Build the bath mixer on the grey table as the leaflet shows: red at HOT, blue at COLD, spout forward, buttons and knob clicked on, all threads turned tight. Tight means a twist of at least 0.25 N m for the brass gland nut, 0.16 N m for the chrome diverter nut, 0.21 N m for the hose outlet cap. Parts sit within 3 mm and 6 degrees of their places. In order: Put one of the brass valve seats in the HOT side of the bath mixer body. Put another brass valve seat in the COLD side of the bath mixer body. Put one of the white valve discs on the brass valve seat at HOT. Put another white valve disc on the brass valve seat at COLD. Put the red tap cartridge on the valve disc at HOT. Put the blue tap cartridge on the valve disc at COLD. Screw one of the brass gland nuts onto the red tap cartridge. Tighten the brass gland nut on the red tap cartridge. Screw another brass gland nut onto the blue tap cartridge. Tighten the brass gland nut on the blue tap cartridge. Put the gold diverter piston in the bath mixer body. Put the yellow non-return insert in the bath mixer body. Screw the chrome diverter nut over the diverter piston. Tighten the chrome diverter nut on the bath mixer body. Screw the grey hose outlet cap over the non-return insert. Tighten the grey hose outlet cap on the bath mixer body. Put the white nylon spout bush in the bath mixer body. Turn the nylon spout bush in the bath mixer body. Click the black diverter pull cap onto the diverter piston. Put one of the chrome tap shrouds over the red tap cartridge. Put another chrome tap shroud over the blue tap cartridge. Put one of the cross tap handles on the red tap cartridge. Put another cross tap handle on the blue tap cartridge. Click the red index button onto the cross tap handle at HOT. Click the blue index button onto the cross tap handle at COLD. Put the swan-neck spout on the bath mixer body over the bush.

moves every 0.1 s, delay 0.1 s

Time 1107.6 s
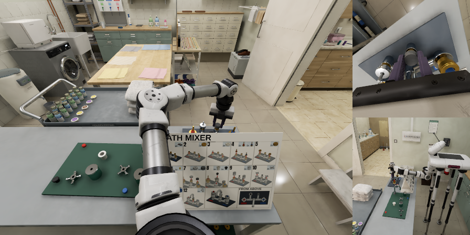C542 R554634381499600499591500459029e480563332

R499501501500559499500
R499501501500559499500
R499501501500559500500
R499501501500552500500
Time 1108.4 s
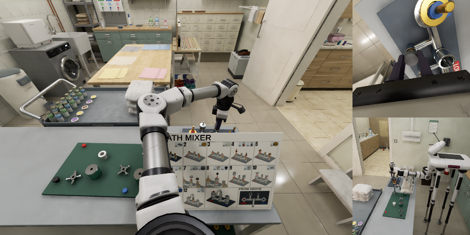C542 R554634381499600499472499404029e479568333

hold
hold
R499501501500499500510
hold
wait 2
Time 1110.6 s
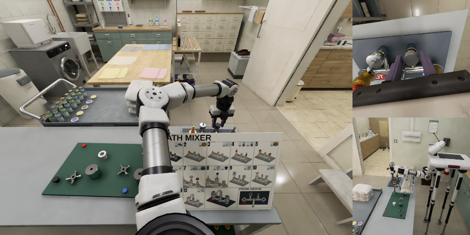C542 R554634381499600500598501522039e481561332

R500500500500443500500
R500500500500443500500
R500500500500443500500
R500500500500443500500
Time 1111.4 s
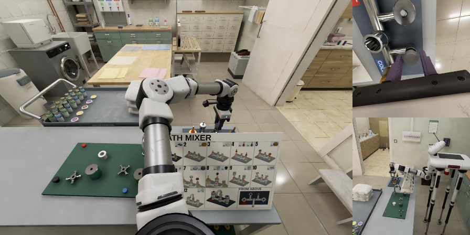C542 R554634381499600500486500599039e483553330

hold
hold
R500500500500500500485
hold
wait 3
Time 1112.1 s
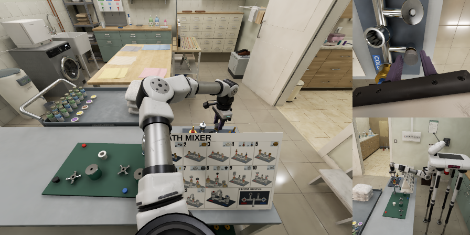C542 R554634381499600500476500597039e484552330

hold
R500500501500501500500
R500500501500512500492
R499500501500526500500
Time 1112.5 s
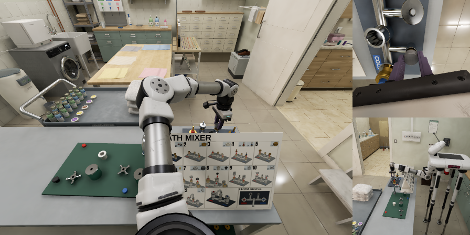C542 R554634381499600500478500598029e484552330

R499500501500542500500
R499500501500554500500
R499500501500561500500
R499500501500562500500
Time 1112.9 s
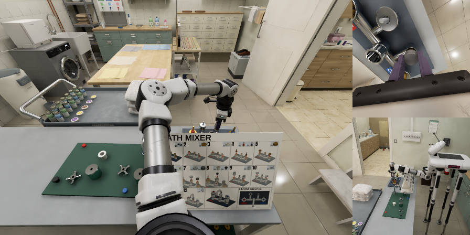C542 R554634381499600500539500592029e482555331

R499500501500562500500
R499500501500562500500
R499500501500563500500
R499500501500563500500
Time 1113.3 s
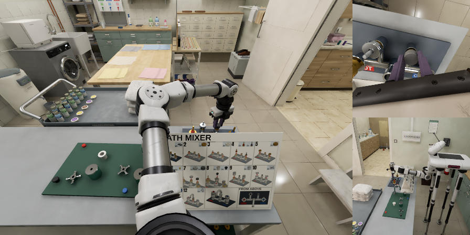C542 R554634381499600500595501531029e481559331

R499500501500562500500
R500500502500562500500
R500500502500563500500
R500500501500563499500
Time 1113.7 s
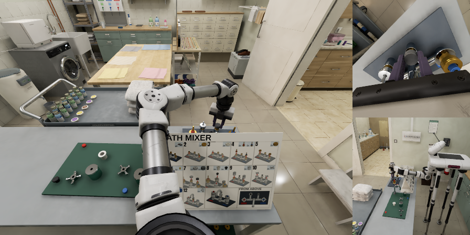C542 R554634381499600499585500447029e480563332

R500500501500562499500
R500500501500561499500
R500500501500554499500
R500500501500545499500
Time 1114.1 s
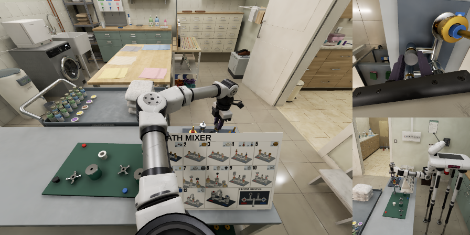C542 R554634381499600499516500401029e479566332

R500500501500528499500
hold
R500500501500502500500
hold
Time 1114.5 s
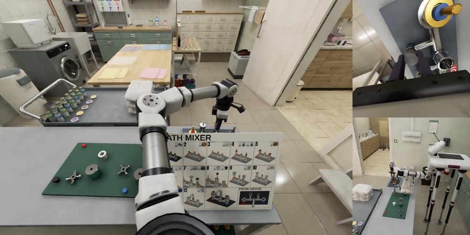C542 R554634381499600499483499401029e479567333

hold
R500500501500500500510
R500500501500500500509
hold
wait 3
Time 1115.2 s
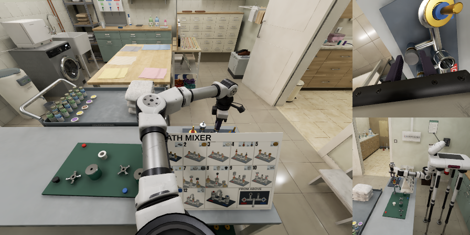C542 R553634382499600500483499402038e479567333

R500500499500494500500
R501500499500481500500
R501500500500466500500
R501500500500452500500
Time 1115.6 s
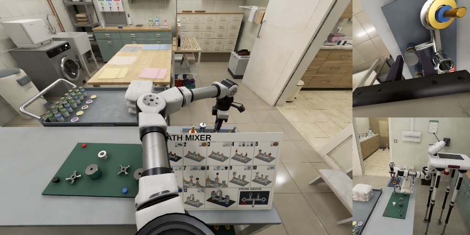C542 R554634381499600500493500400038e479567333

R500500500500442500500
R500500500500439500500
R500499500500438500500
R500500500500438501500
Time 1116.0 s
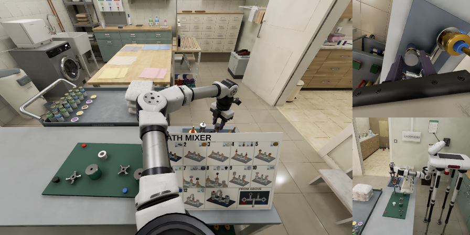C542 R554634381499600500563500422038e480565332

R500500500500438501500
R500500500500438500500
R500500500500438500500
R500500500500439500500
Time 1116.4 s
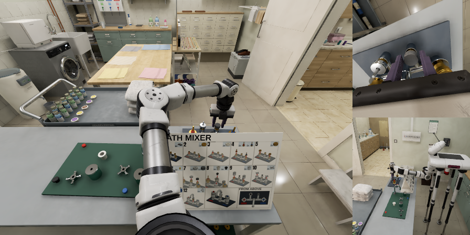C542 R554634381499600500600501498038e481561332

R501499500500439500500
R500500500500438500500
R500500500500438500500
R500500500500438500500
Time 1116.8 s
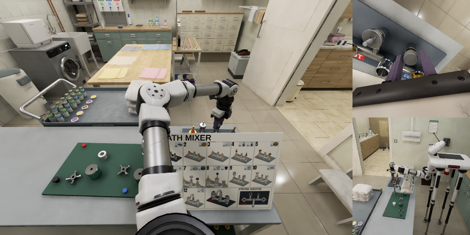C542 R554634381499600500566501575038e482558331

R500500500500442500500
R500500500500451500500
R500500500500464500500
R500499500500481500500
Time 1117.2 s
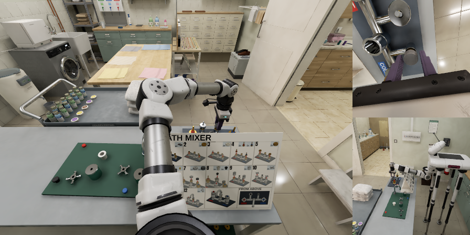C542 R554634381499600500493500600038e483554330

hold
hold
R500501500500500500486
hold
hold
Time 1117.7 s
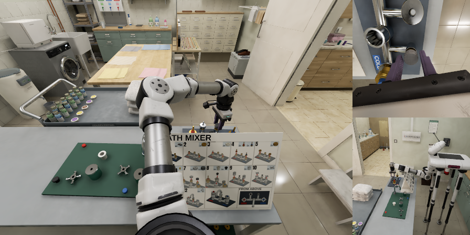C542 R554634381499600500476500597038e484552330

hold
hold
hold
R500500500500501500500
R499500500500512500492
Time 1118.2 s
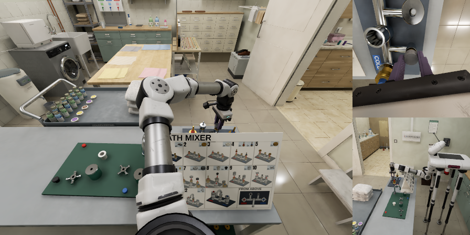C542 R554634381499600500476500597029e484553330

R499500500500527500500
R499500500500543500500
R499500500500554500500
R499500501500560500500
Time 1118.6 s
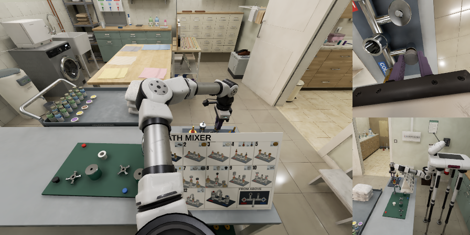C542 R554634381499600500510500600029e483554330

R499500501500562500500
R499500501500563500500
R499500501500563500500
R499500501500563500500
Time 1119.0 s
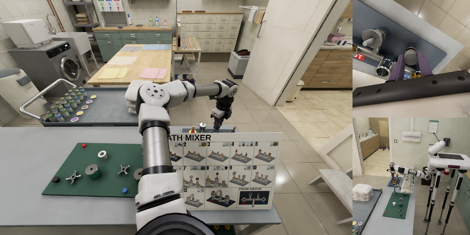C542 R554634381499600499582501558029e481559331

R499500501500562500500
R499500501500562500500
R500500501500562500500
R500500501500563500500
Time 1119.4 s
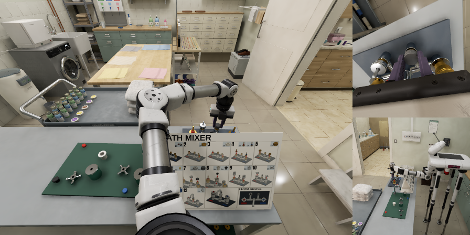C542 R554634381499600499597501474029e480562332

R500500501500563499500
R500500501500563499500
R500500501500562499500
R500500501500554499500
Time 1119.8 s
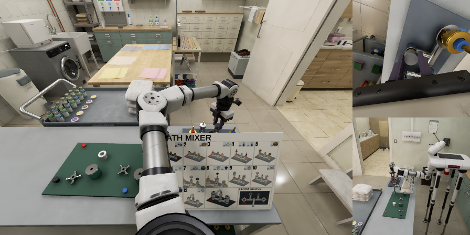C542 R553634381499600500542500409029e479566332

R500500501500544499500
R500500501500527500500
R500500500500512500500
hold
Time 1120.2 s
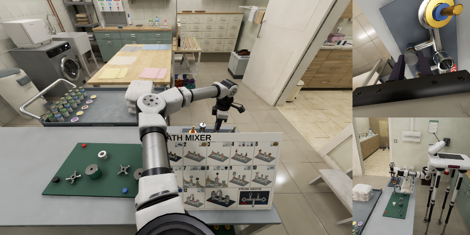C542 R553634381499600500481500402029e479567333

hold
R500500500500500500510
hold
hold
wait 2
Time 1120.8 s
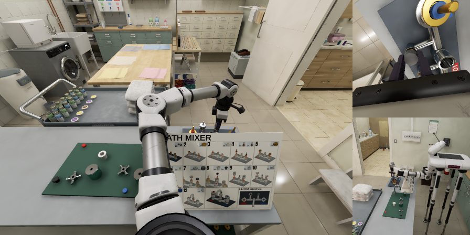C542 R553634381499600500479500402034e479568333

hold
R500500500500499500500
R501500500500488500500
R501500500500473500500
R501500500500457500500
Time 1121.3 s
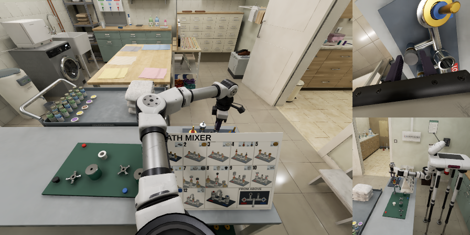C542 R554634381499600500484500401039e479567333

R500500500500446500500
R500500500500440500500
R500500500500438500500
R500500500500437500500
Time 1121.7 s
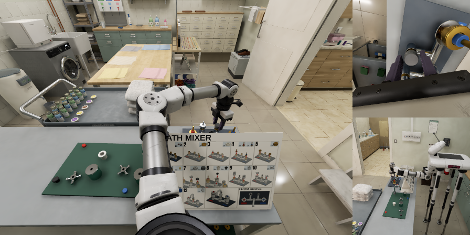C542 R554634381499600500551500414039e480565332

R500500500500437500500
R500500500500438500500
R500499500500438500500
R500500500500438500500
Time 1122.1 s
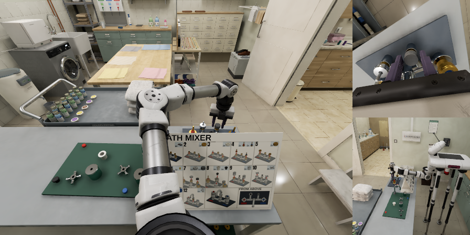C542 R554634381499600500599501485039e480562332

R501500500500437500500
R500500500500437500500
R500500500500438501500
R500500500500438500500
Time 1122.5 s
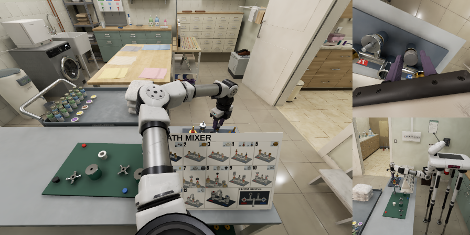C542 R554634381499600500575501566039e481558331

R501500500500438500500
R500500500500445500500
R500499500500456500500
R499500500500473500500
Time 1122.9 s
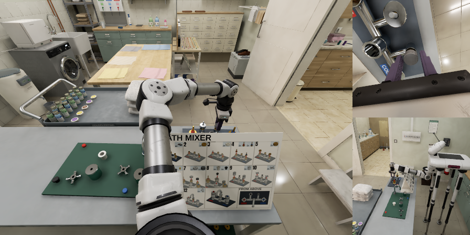C542 R554634381499600500501500600039e483554331

hold
R500500500500498500500
hold
hold
R500500500499500500485
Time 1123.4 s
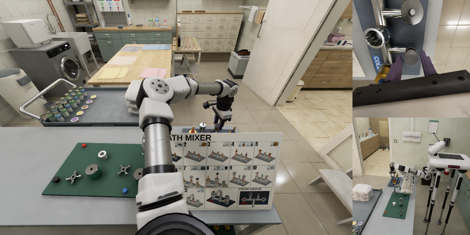C542 R554634381499600500477500597039e483553330

hold
R500500500500500500500
hold
hold
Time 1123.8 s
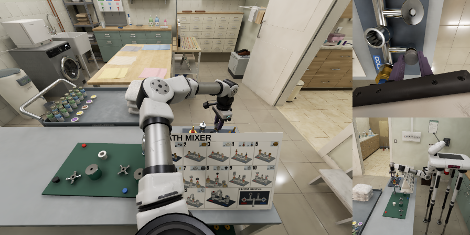C542 R554634381499600500477500597029e484553330

hold
R500500500500505500492
R500500500500519500500
R500500501500534500500
R500500501500548500500
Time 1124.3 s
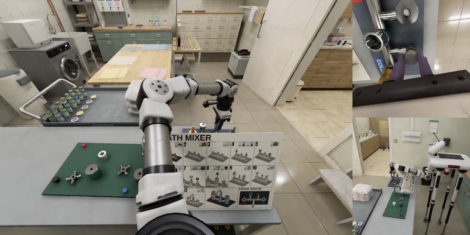C542 R554634381499600500494500600029e483554330

R500500501500557500500
R499500501500561500500
R500500501500561500500
R500500501500561499500
